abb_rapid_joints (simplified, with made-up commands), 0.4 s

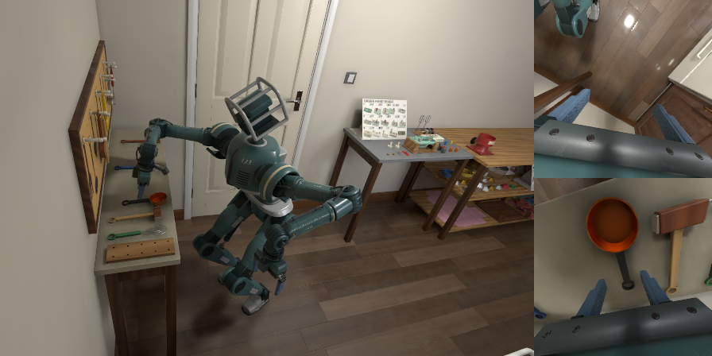R joints 91 45 -82 106 81 -97 84, 481 -198 63, 19 -8 -98, 40 92 0, 59. L joints 19 114 -27 114 109 -76 12, 317 471 57, 0 0 -100, 0 100 0, 110. Torso joints 239. Base. Camera 908 945 961, -61 -58 -54, -75 64 15
T_ROB_R: MoveAbsJ [91.4,44.6,-82.1,106.0,81.5,-97.3,83.7], v10, fine, tool0;
T_ROB_R: g_MoveTo 59.2;
T_ROB_L: MoveAbsJ [19.3,114.3,-26.8,114.4,108.9,-75.9,12.4], v10, fine, tool0;
T_ROB_L: g_MoveTo 110.0;
Set_torso [238.9];
Set_base [0.0,0.0,0.0];

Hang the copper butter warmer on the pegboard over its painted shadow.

T_ROB_R: MoveAbsJ [87.8,44.4,-83.7,105.7,78.0,-94.0,83.7], v100, fine, tool0;
T_ROB_R: g_MoveTo 42.8;
